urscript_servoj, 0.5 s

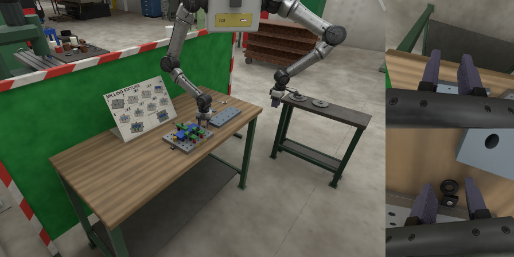R joints 1 26 -54 85 17 -65 62, 254 -168 902, 0 0 -100, 22 97 0, 42. L joints 55 54 -123 115 34 -52 -39, 249 279 1040, 0 0 -100, 79 -62 0, 28. Torso joints 728. Base. Camera 1514 -259 1739, -82 1 -57, 2 100 -1
servoj([0.0099, 0.4535, -0.9388, 1.4898, 0.2949, -1.1362, 1.0861]) # right
rq_move(140) # right
servoj([0.9576, 0.9375, -2.1447, 2.0087, 0.5853, -0.9157, -0.6817]) # left
rq_move(179) # left
set_torso([0.728])
set_base([0.000, 0.000, 0.0000])

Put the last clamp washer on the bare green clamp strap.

servoj([0.0113, 0.4404, -0.9368, 1.4559, 0.2912, -1.1154, 1.0859]) # right
rq_move(249) # right
